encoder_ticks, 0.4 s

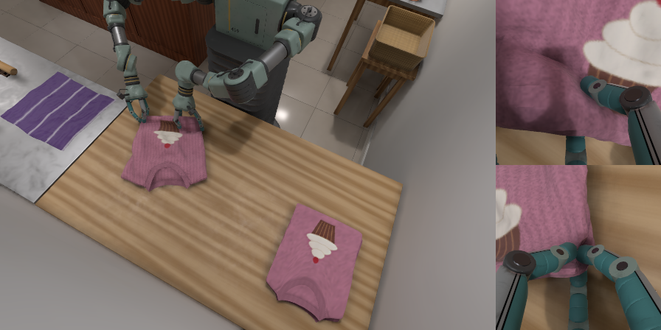R joints 72 67 -103 108 -119 22 -28, 519 -278 36, 52 48 -71, -12 -78 -61, 4, tips 0 -10 146, 3 4 148, -13 8 145. L joints 86 -9 -114 96 -151 93 80, 457 -119 34, 45 1 -89, 89 -13 45, 59, tips 0 11 148, 79 -46 142, -6 -8 147. Torso joints 371. Base. Camera 963 391 1003, -43 -15 -89, -45 89 7
2862,2813,877,3272,691,2301,1732,4,0,-10,146,3,4,148,-13,8,145,3026,1945,750,3144,328,3111,2963,59,0,11,148,79,-46,142,-6,-8,147,371,0,0,2048

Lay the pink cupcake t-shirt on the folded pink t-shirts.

2849,2816,878,3272,683,2292,1738,23,0,13,131,-27,-15,120,13,-8,126,3027,1943,748,3141,333,3112,2955,44,0,6,146,79,-46,142,-5,-3,146,370,0,0,2048
